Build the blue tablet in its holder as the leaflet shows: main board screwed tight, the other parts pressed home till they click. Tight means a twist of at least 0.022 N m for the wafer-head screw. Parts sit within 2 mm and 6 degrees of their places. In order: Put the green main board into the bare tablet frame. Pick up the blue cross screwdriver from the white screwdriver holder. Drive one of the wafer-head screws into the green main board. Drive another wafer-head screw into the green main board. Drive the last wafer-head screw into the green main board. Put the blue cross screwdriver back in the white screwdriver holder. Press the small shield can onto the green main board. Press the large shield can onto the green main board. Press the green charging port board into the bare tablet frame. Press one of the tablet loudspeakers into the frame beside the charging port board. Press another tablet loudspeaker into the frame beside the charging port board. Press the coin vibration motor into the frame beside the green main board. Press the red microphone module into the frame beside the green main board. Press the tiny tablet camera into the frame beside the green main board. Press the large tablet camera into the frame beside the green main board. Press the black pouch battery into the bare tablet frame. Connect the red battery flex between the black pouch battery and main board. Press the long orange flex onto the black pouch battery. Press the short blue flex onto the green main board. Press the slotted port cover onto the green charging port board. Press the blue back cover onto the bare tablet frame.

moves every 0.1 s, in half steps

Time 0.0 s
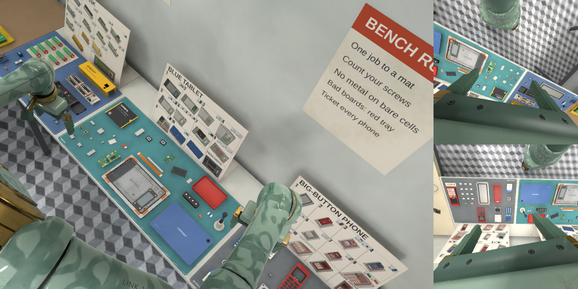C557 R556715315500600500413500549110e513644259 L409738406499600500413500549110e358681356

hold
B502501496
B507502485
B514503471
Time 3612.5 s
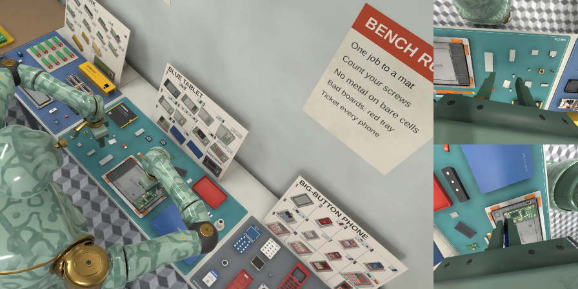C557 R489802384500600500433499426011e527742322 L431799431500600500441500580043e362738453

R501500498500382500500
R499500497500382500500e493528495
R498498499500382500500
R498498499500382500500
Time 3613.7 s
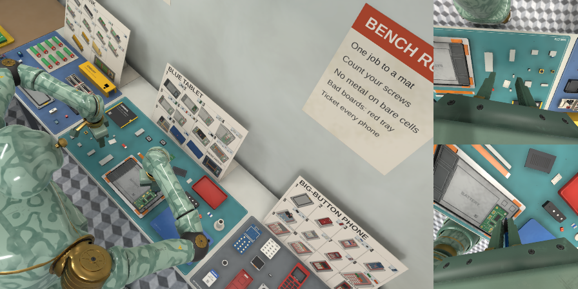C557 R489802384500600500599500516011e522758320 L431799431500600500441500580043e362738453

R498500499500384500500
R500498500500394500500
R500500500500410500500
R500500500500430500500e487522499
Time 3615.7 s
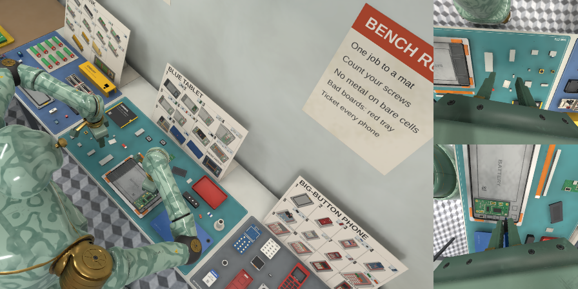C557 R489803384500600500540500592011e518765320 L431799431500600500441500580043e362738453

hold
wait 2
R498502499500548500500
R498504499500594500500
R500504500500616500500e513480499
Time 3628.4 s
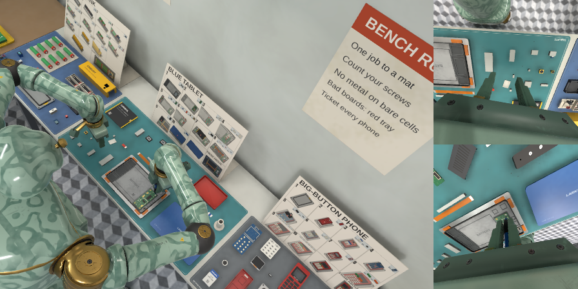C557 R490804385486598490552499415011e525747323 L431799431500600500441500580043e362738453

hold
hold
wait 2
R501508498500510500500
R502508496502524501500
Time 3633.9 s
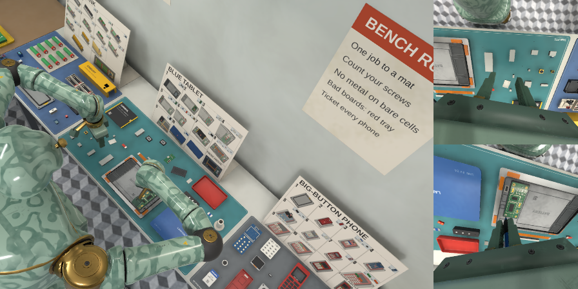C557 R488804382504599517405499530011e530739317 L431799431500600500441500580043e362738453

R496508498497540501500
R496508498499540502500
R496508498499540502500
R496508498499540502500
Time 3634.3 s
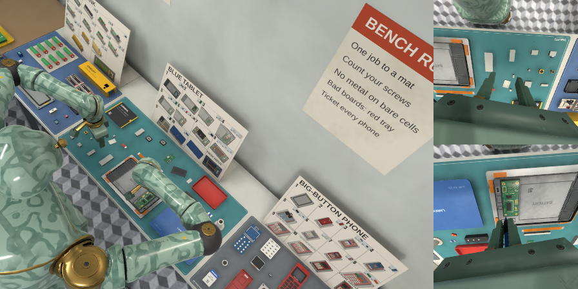C557 R487804383510599514419500559011e529737321 L431799431500600500441500580043e362738453

R496508500497540501500
R497508501497540501500
R497508501499532502500
hold
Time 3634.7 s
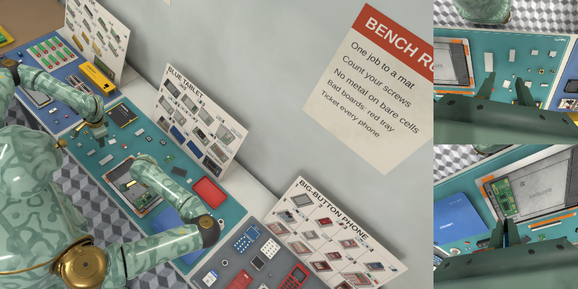C557 R487804383513599510438500578011e527735324 L431799431500600500441500580043e362738453

hold
hold
hold
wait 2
R498508499499508502500
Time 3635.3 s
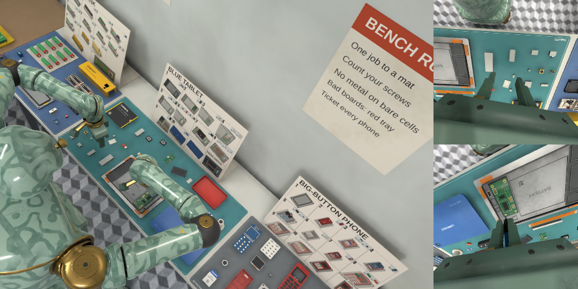C557 R487804383513599510439500579011e527734325 L431799431500600500441500580043e362738453

R498506499499524502500
R497508501499534502500
R497508501499538502500
R497508501500538500500
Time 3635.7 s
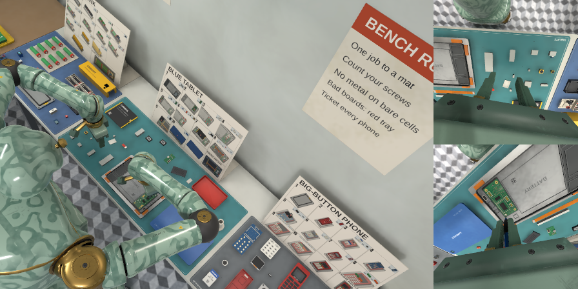C557 R487804383516599506460501592011e526733327 L431799431500600500441500580043e362738453

R497508501501538503500
R497508501501538503500
R497508501501538503500
R499508502499538502500
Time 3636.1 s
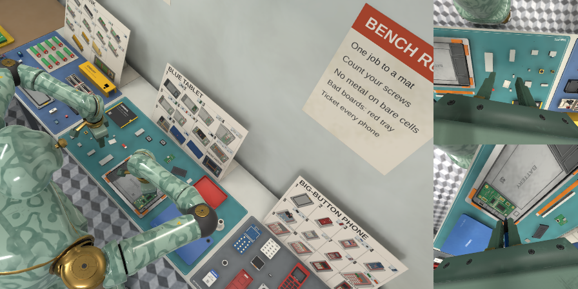C557 R487804384517599502486500599011e525730330 L431799431500600500441500580043e362738453

R499508502499538502500
R497508501501538503500
R493508501502536501500
R497508501502530501500
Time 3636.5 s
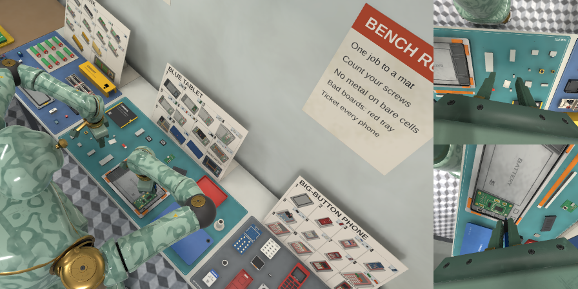C557 R487804384517598498510500600011e523724335 L431799431500600500441500580043e362738453

hold
hold
hold
hold
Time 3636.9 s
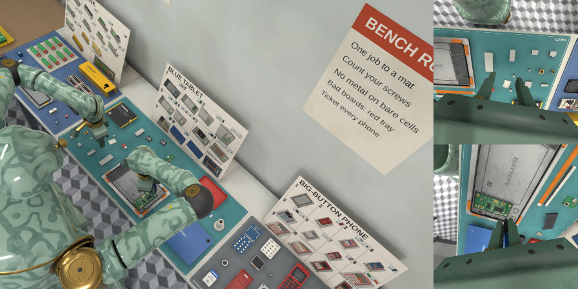C557 R487804384517599497516500599011e520715338 L431799431500600500441500580043e362738453

Re493486506
hold
hold
hold
hold
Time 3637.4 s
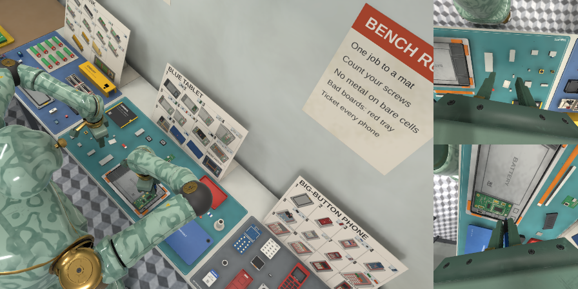C557 R487804384517598497516500599011e519713339 L431799431500600500441500580043e362738453

hold
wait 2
R501492498
R500486500499494502500
R499488497499460502500
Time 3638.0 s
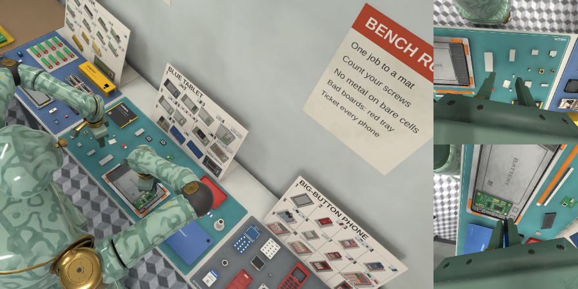C557 R487802384516599498512500599011e519712338 L431799431500600500441500580043e362738453

R497496492500420500500
R499498491500400500500
R502498494500398500500
R504500495500398500500
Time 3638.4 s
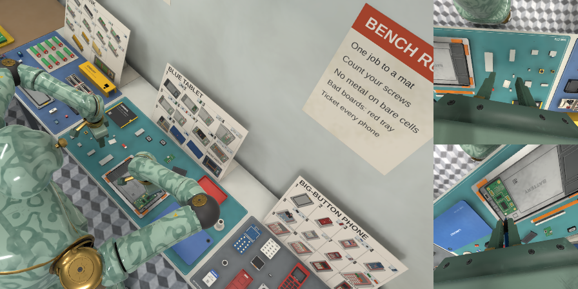C557 R487802383514599508452500588011e524716331 L431799431500600500441500580043e362738453

R504500495500398500500
R505500493500398500500
R504500495500400500500
R503500497500408500500
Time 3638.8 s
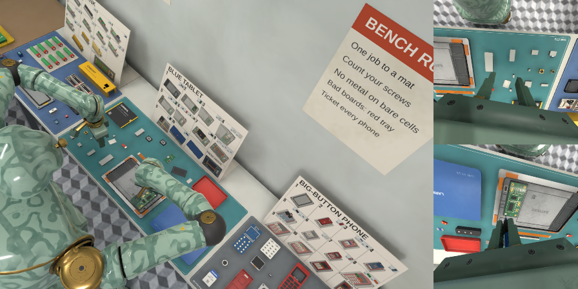C557 R488802382505599515405500532011e529721322 L431799431500600500441500580043e362738453

R504500500500418500500
R504498500500438500500
R503500499500458500500
R500500500500478500500
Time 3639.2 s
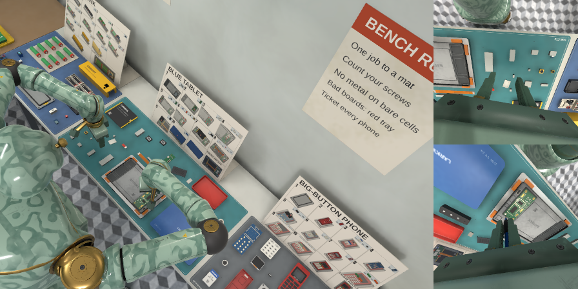C557 R489802382497599516401500484011e531724318 L431799431500600500441500580043e362738453

R500500500500492500500
hold
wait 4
R500502500500498500500
R501504498
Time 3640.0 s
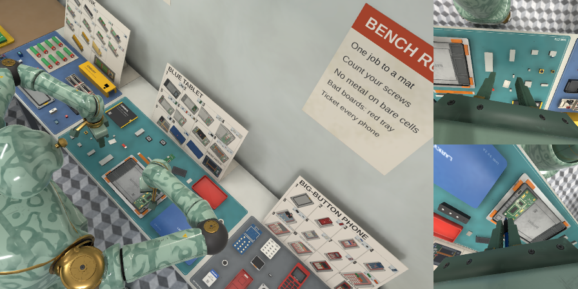C557 R489802382497599516402500482011e531724317 L431799431500600500441500580043e362738453

R501504498
R499504497
hold
hold
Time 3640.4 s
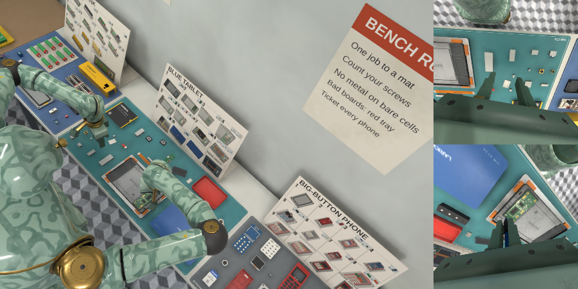C557 R489803382497599516402500482011e531725317 L431799431500600500441500580043e362738453

hold
hold
R500500500
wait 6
R500498500
R497498501
hold
R500500500
hold
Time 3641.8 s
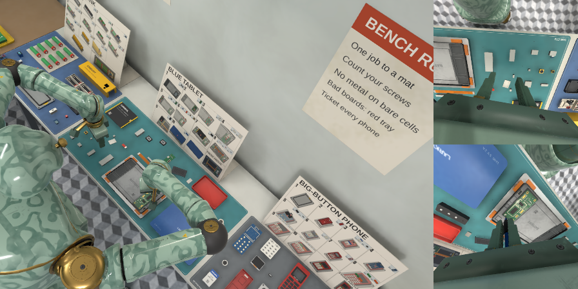C557 R489803382497599516402500482011e531725318 L431799431500600500441500580043e362738453

hold
R498500499
hold
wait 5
R498502499501510498500
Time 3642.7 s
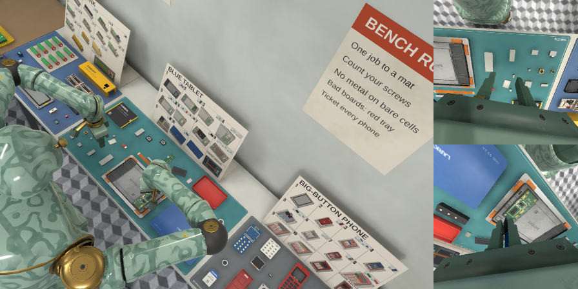C557 R489804382497599516402500482011e531725318 L431799431500600500441500580043e362738453

R498506499501524498500
R496508498500536500500
R498512499499540502500
R498512499499540502500
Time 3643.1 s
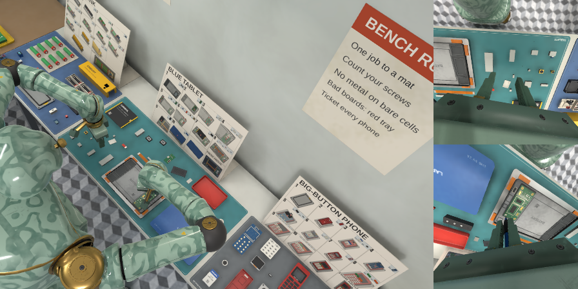C557 R488804382502599517400500507011e530725319 L431799431500600500441500580043e362738453

R498510499497540501500
R498510499497540501500
R496510498499540502500
R496510498500540500500
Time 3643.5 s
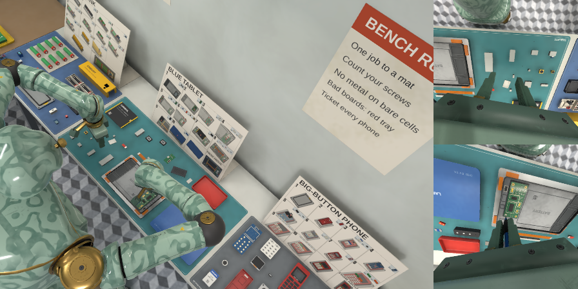C557 R488804382506599516406500535011e529723322 L431799431500600500441500580043e362738453

R496508498500540500500
R496508500499540502500
R496510500499540502500
R497510501499540502500
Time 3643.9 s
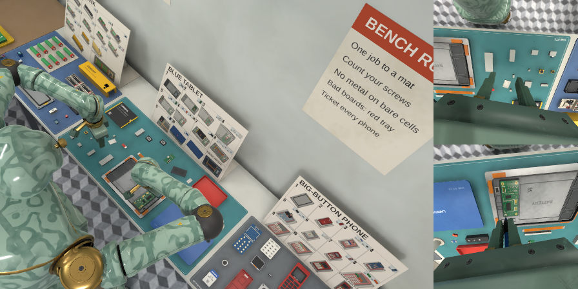C557 R487804383511598513420501560011e527721326 L431799431500600500441500580043e362738453

R497508501499540502500
R497508501498532504500
R498508499499516502500
R498508499
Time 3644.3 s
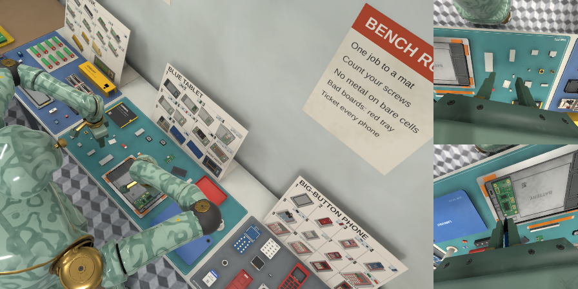C557 R487804383513599511432501574011e526720329 L431799431500600500441500580043e362738453

hold
hold
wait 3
R500494500
R500490500
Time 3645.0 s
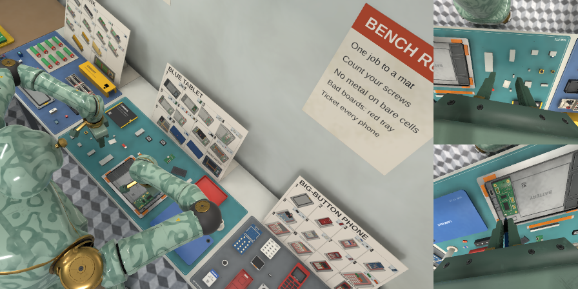C557 R487803383513599511432501574011e526720329 L431800431500600500441500580043e362738453

hold
R499496497
hold
hold
hold
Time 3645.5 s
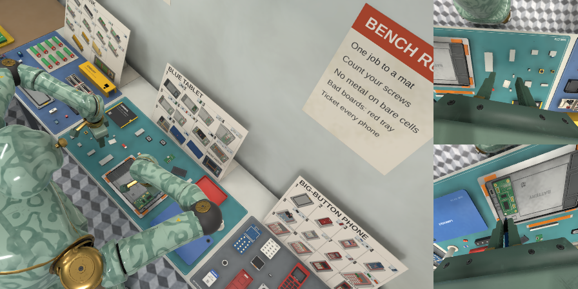C557 R487802383512599511432501574011e526719328 L431799431500600500441500580043e362738453

hold
hold
R501500498500460500500
R503500497499418502500
R506500496499398502500
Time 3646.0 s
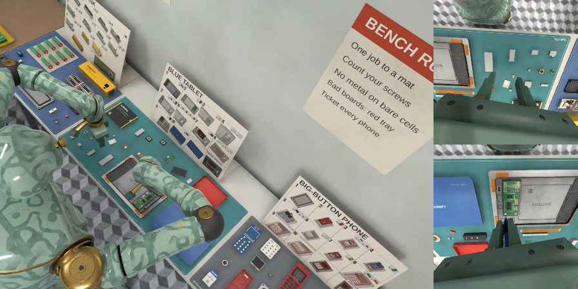C557 R488802382507599514410500543011e528721325 L431799431500600500441500580043e362738453

R506500496500396500500
R505500498500396500500
R505500498500398500500
R506500501500398500500
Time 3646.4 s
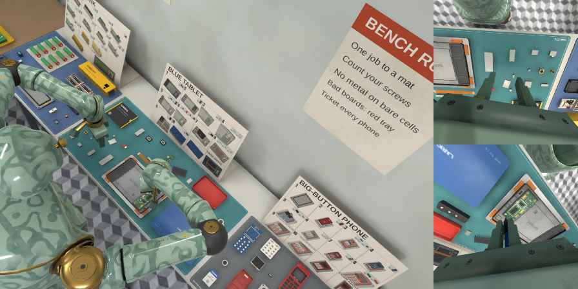C557 R489803382495599515404500470011e531726317 L431799431500600500441500580043e362738453

R506500502500398500500
R505498504500406500500
R503498503500420500500
R502500501500438500500
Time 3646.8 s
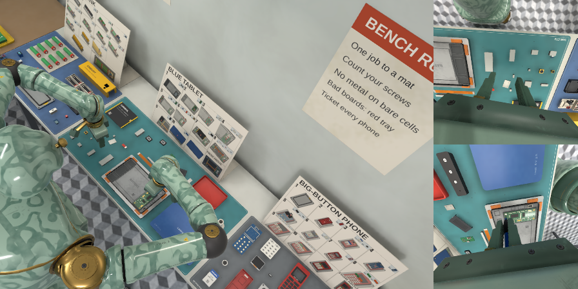C557 R490803383488599510436500423011e531729316 L431799431500600500441500580043e362738453

R502500501500456500500
R500500500501478498500
hold
R498498499500498500500
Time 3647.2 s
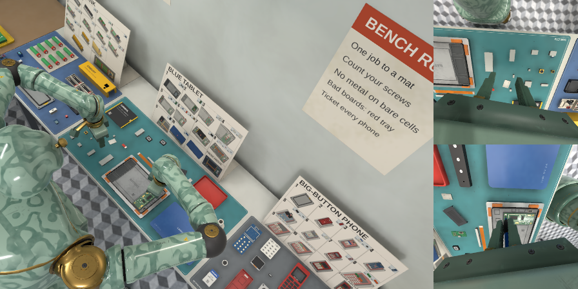C557 R490803383487599507453500412011e531730317 L431799431500600500441500580043e362738453

hold
hold
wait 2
R499500502
R499502502
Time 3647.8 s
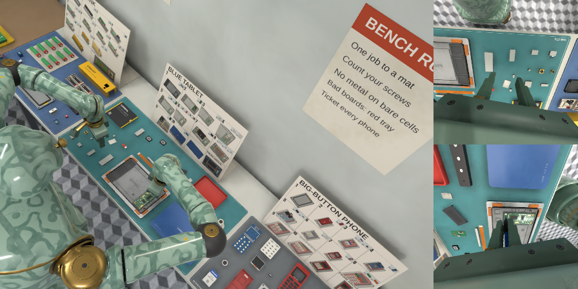C557 R490803383486599507454500411011e531730317 L431799431500600500441500580043e362738453

hold
R499504497502500501500
hold
hold
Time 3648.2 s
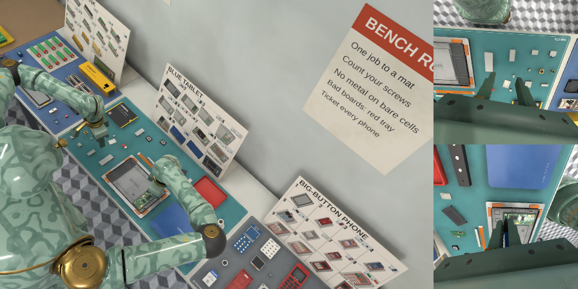C557 R490803383486599508454500411011e531731317 L431799431500600500441500580043e362738453

hold
hold
hold
hold
hold
R497500501
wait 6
R499502497500508500500
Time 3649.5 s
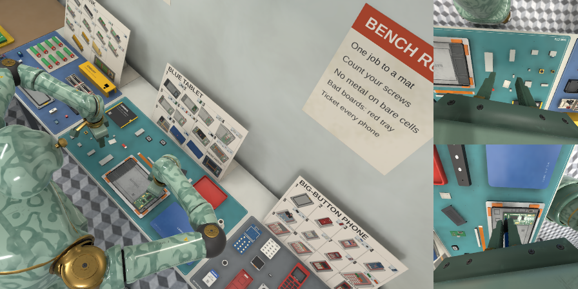C557 R490804383486599508454500411011e530731317 L431799431500600500441500580043e362738453

R499506497500524500500
R499508497500536500500
R499510497499540502500
R498510499497540501500
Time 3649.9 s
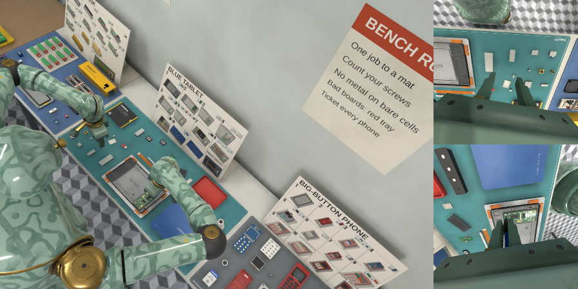C557 R490804383487599511436500423011e531730316 L431799431500600500441500580043e362738453

R496510498498540499500
R496508498498534499500
R499508497499524502500
R498508499499516502500
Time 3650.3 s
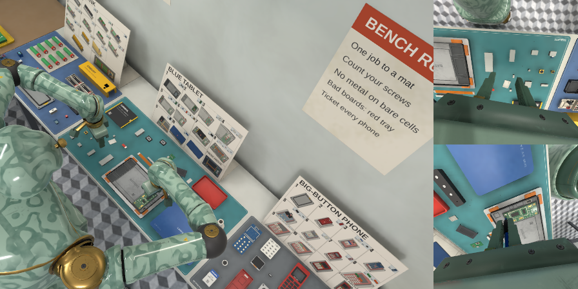C557 R489804383490599513420500441011e531729316 L431799431500600500441500580043e362738453

R498508499500514500500
R498508499500514500500
R498508499500514500500
R498508499499520502500
